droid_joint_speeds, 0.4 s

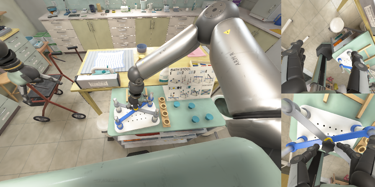R joints 110 9 -128 112 -50 0 -104, 460 -31 177, 10 4 -99, 38 -93 0, 47, tips 0 -33 145, 23 102 129, 0 31 146, -23 103 129. L joints 136 55 -137 96 -81 24 -107, 517 429 365, -1 0 -100, 65 -76 -1, 126, tips 0 76 145, 23 -74 147, 0 -74 147, -23 -74 147. Torso joints 846. Base. Camera 129 -10 764, 59 -10 -80, -16 -99 0

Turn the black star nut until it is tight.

[0.05, -0.07, -0.08, -0.16, 0.08, 0.34, -1.46, 0.70, 0.000, 0.014, -0.001, 0.000, 0.000, 0.000, 0.000, -0.010, 0.000, 0.000, 0.000, 0.000, 0.00, 0.00, 0.00, 0.00, 0.00, 0.00, 0.00, 0.00, 0.000, 0.000, 0.000, 0.000, 0.000, 0.000, 0.000, 0.000, 0.000, 0.000, 0.000, 0.000, 0.000, 0.000, 0.000, 0.000]
